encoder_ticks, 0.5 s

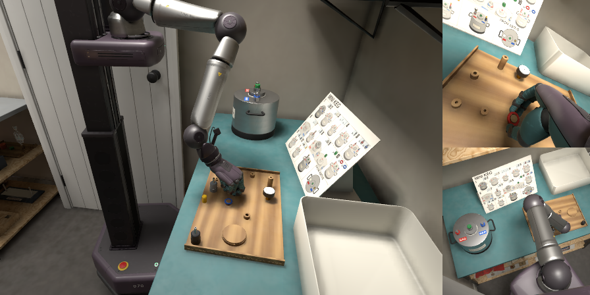R joints 19 100 -34 90 -28 -57 53, 397 -296 804, 6 11 -99, 89 -45 0, 19, tips 15 27 124, 24 61 125, 6 62 125, -10 40 58, -21 40 53. Torso joints 939. Base. Camera 285 -992 1394, 9 85 -51, 100 -8 4
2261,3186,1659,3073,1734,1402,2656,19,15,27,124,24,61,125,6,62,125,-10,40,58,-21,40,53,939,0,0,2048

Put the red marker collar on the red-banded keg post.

2201,3101,1647,3184,1704,1374,2655,5,16,39,121,23,56,123,6,56,123,-10,41,57,-21,41,52,936,0,0,2048
